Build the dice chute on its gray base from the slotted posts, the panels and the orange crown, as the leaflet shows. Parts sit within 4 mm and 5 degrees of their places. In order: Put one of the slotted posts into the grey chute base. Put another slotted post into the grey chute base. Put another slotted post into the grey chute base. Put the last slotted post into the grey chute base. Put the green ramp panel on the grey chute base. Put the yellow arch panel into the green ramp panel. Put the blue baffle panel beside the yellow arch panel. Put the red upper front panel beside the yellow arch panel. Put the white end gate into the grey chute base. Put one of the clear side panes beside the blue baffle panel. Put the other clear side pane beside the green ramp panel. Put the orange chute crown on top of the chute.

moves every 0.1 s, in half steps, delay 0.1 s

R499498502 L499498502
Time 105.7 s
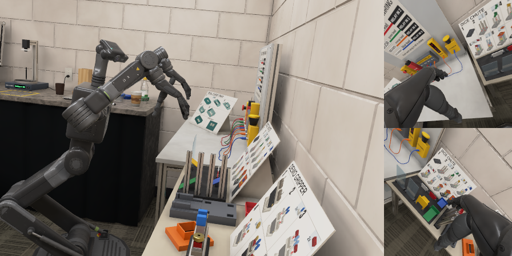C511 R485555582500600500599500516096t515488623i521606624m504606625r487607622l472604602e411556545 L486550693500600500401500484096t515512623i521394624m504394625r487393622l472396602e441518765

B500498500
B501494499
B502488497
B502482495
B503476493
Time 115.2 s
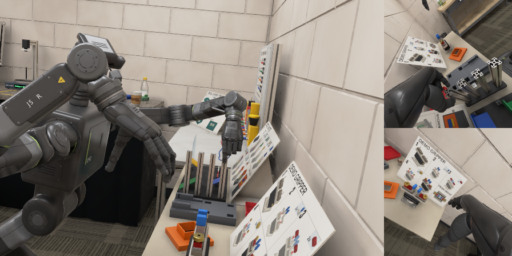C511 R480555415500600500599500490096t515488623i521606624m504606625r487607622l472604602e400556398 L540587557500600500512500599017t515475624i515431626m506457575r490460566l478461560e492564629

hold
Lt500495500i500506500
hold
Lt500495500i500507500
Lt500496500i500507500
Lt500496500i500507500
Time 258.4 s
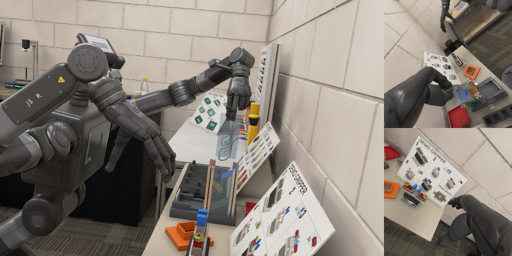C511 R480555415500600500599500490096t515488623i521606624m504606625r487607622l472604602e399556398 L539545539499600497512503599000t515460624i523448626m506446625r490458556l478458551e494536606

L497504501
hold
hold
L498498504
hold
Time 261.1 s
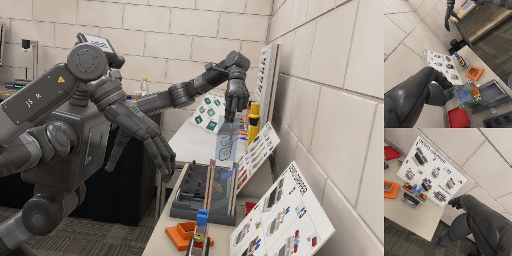C511 R480555415500600500599500490096t515488623i521606624m504606625r487607622l472604602e399556398 L537547539500600492504508600000t515460624i524448626m507446625r490457556l478458551e494539613

L499502502
L497502501
L497506501
L497506503
L498508504
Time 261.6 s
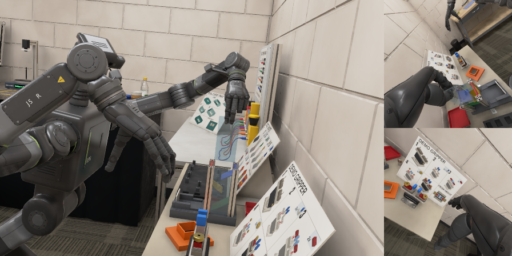C511 R480555415500600500599500490096t515488623i521606624m504606625r487607622l472604602e399556398 L537548539500600491504509600000t515460624i524448626m507446625r490457556l478458551e494540614

L498498504t502489497m499506497
hold
L499498502
hold
hold
hold
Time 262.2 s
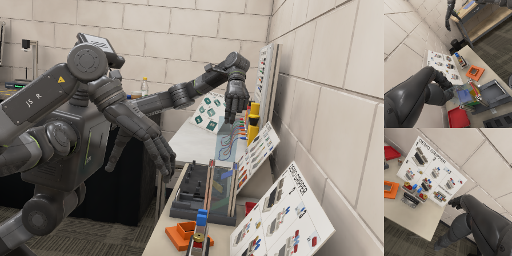C511 R480555415500600500599500490096t515488623i521606624m504606625r487607622l472604602e399556398 L537547539500600491504509600000t515460625i524448626m506446625r490457556l478458551e494540614

L498496504
hold
L497494501
L497494501
hold
hold
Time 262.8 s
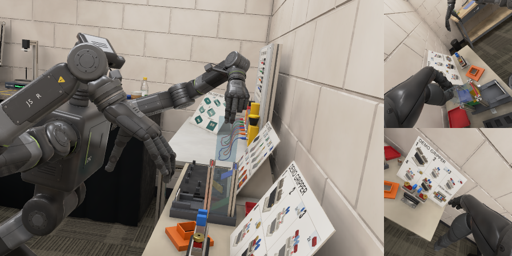C511 R480555415500600500599500490096t515488623i521606624m504606625r487607622l472604602e399556398 L537547539500600491504509600000t515461625i524448626m506446625r490457556l478458551e494539613

hold
hold
hold
hold
L498500504499496502500
L498502504
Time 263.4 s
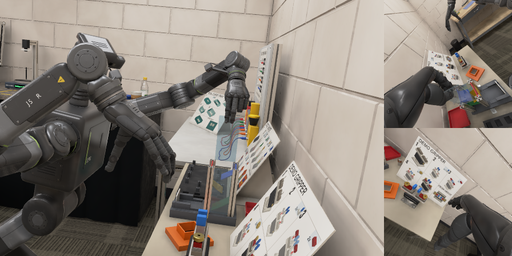C511 R480555415500600500599500490096t515488623i521606624m504606625r487607622l472604602e399556398 L537547539500600491503509600000t515461625i524448626m506446625r490457556l478458551e494540613

L498506504t503489496
L497506503
L497506503
hold
L498500504
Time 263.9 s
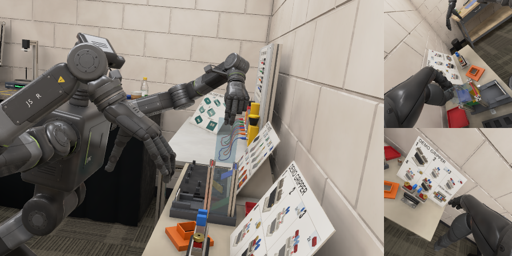C511 R480555415500600500599500490096t515488623i521606624m504606625r487607622l472604602e399556398 L537549539499600491502509600000t515461624i524448626m506446625r490457556l478458551e494541614

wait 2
L497494501
L497490501
L497488501
L498490504
hold
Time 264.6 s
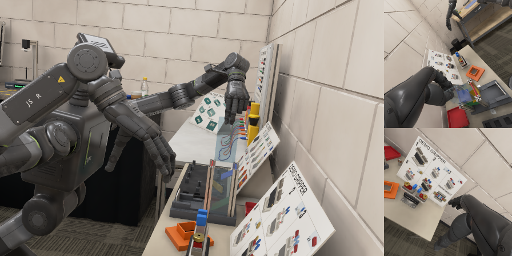C511 R480555415500600500599500490096t515488623i521606624m504606625r487607622l472604602e399556398 L537547539499600491502509600000t515461624i524448626m506446625r490457556l478458551e494540614

hold
hold
hold
L497498501
hold
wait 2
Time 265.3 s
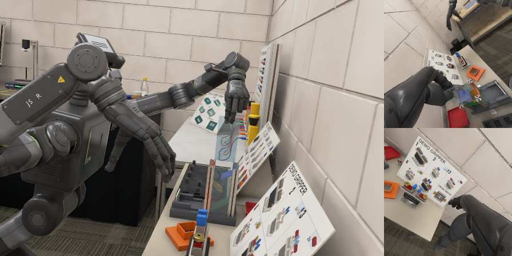C511 R480555415500600500599500490096t515488623i521606624m504606625r487607622l472604602e399556398 L537547539499600491502509600000t515461624i524448626m506446625r490457556l478458551e494540614

hold
L498496504
L498494504
L497494501497502501500
hold
L497500501
L498502504
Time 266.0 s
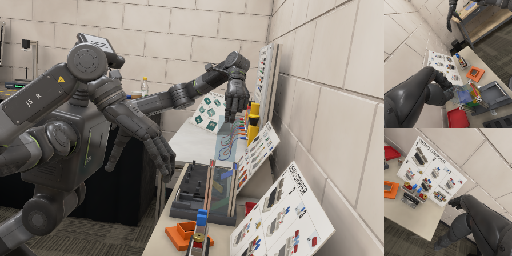C511 R480555415500600500599500490096t515488623i521606624m504606625r487607622l472604602e399556398 L537547539499599490503510599000t515461624i524448626m506446625r490457556l478458551e494540613

L498506504
L498506504
L497506501
hold
hold
